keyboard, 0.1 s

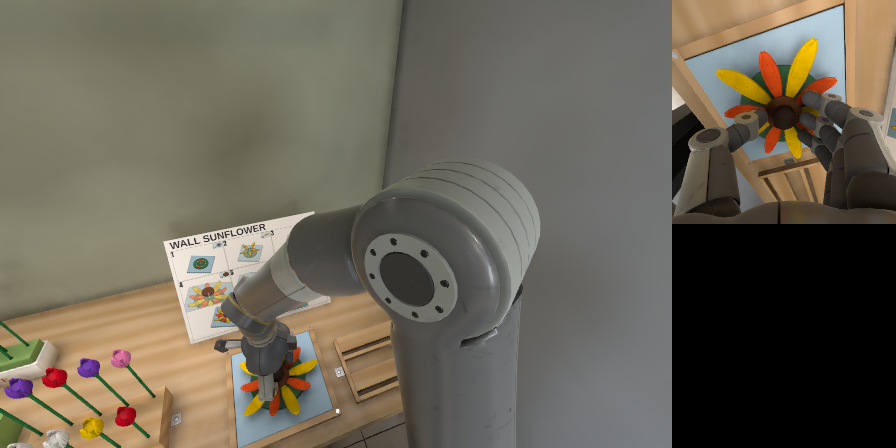R -148 688 330, 0 100 6, -2 -6 100, 43, tips 0 -35 176, 30 32 178, 0 32 178, -30 32 178. Base. Camera 751, 0 60 80, 100 0 0

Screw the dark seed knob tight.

> r1 s1 q10 x1
